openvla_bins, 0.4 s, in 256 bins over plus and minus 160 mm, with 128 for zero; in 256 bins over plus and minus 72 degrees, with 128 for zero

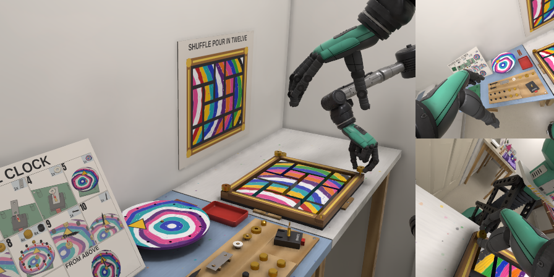R 472 85 1401, -2 95 32, 83 19 -52, 17, tips 15 30 125, 24 62 125, 7 63 126, -10 43 56, -22 42 51. L 215 -67 801, -1 95 31, 96 10 -26, 96, tips 15 12 123, 21 -106 124, 4 -106 125, -13 -107 122, -28 -104 102. Base. Camera 574, 1 -95 -32

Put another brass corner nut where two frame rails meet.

127 131 129 128 128 127 6 128 128 128 128 128 128 128 128 128 128 128 128 128 128 128 128 128 128 128 128 128 255 128 128 128 128 128 128 128 128 128 128 128 128 128 128 128 128 128 128
